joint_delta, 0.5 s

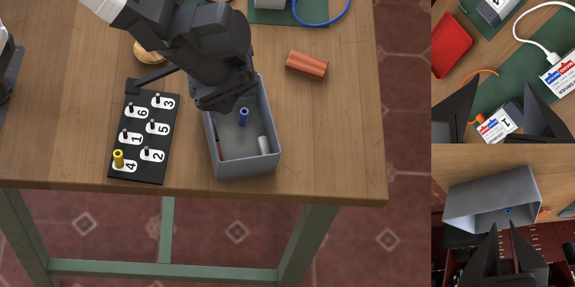R joints -6 4 112 29 79 -17, 450 -320 911, 58 13 -80, -24 97 -1, 22. L joints -18 -32 143 42 76 113, 324 302 920, 50 -9 -86, -70 -62 -34, 75. Camera 457 -899 1866, -1 47 -88, 99 12 5

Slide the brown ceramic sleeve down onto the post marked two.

R540522459546635663501
